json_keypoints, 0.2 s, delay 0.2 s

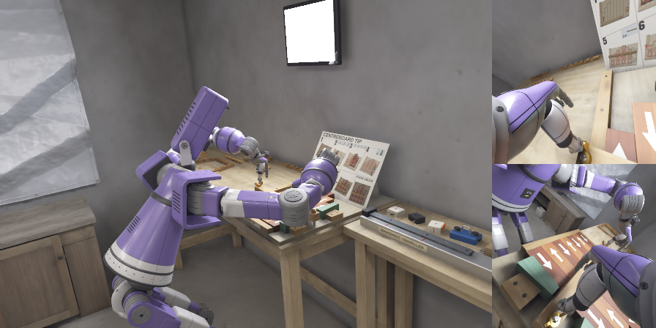R 484 -201 98, -2 5 -100, -30 95 5, 45, tips 21 7 125, 15 91 125, 7 43 74, -10 40 66. L 549 172 96, 4 3 -100, -78 -62 -5, 46, tips 10 -6 124, 15 -91 126, 6 -43 74, -10 -40 66. Base. Camera -381 -1350 703, 46 84 -28, 86 -51 -10
{"right": {"points": [486.9, -207.2, 217.5, 494.3, -231.9, 96.0, 474.7, -170.3, 99.5], "thumb": [20.6, 7.4, 124.6], "index": [15.2, 91.1, 125.4], "middle": [6.6, 43.1, 74.1], "ring": [-10.0, 40.2, 65.7]}, "left": {"points": [544.5, 168.8, 215.6, 523.3, 151.6, 94.2, 575.0, 192.5, 97.3], "thumb": [9.7, -6.2, 124.4], "index": [14.8, -91.2, 125.7], "middle": [6.5, -43.2, 74.1], "ring": [-9.9, -40.0, 66.1]}, "base": [0.0, 0.0, 0.000]}

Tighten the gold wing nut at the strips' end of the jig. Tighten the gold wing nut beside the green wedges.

{"right": {"points": [496.3, -225.0, 216.0, 506.9, -250.5, 94.4, 482.3, -186.9, 98.1], "thumb": [12.9, 3.3, 124.3], "index": [15.3, 91.6, 125.8], "middle": [6.6, 43.3, 73.9], "ring": [-10.0, 40.3, 65.1]}, "left": {"points": [534.5, 152.4, 215.9, 513.6, 133.6, 94.5, 563.6, 178.3, 97.5], "thumb": [19.2, -4.6, 124.9], "index": [14.9, -91.4, 125.7], "middle": [5.7, -43.6, 73.7], "ring": [-9.9, -40.0, 65.4]}, "base": [0.2, 0.1, 0.000]}
